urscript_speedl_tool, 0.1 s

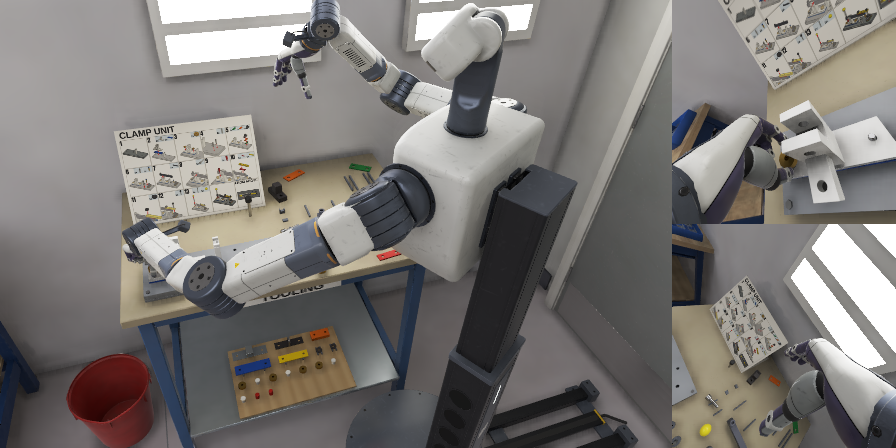R -107 553 1241, 0 100 0, -74 0 67, 96, tips 15 -12 123, 21 106 124, 4 106 125, -13 107 122, -28 104 102. L -484 955 973, -1 100 1, 55 1 -84, 11, tips 9 -28 125, 23 -65 126, 7 -44 70, -10 -41 62, -22 -41 56. Base. Camera 1015, 1 63 77, 100 -2 0

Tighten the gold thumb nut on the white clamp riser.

speedl(in_tool([0.000, 0.000, 0.000, 0.00, 0.00, 0.00]), a=5) # right
rq_move(0) # right
set_thumb([0.000, 0.000, 0.000]) # right
set_index([0.000, 0.000, 0.000]) # right
set_middle([0.000, 0.000, 0.000]) # right
set_ring([0.000, 0.000, 0.000]) # right
set_little([0.000, 0.000, 0.000]) # right
speedl(in_tool([0.000, 0.000, 0.000, 0.00, 0.00, 0.00]), a=5) # left
rq_move(255) # left
set_thumb([0.000, 0.000, 0.000]) # left
set_index([0.000, 0.000, 0.000]) # left
set_middle([0.000, 0.000, 0.000]) # left
set_ring([0.000, 0.000, 0.000]) # left
set_little([0.000, 0.000, 0.000]) # left
set_base([0.000, 0.000, 0.00])
